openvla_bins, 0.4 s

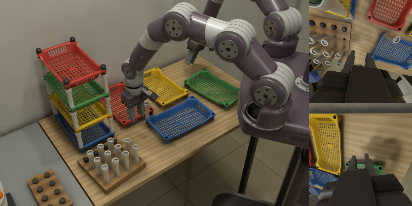R 177 -210 1720, -30 76 57, 60 -31 74, 25. L -70 46 1312, 2 76 65, 74 -45 50, 34. Base. Camera 1037, -2 -77 -64

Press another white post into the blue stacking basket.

128 128 128 128 128 128 69 108 176 96 128 128 128 92 128 128 128
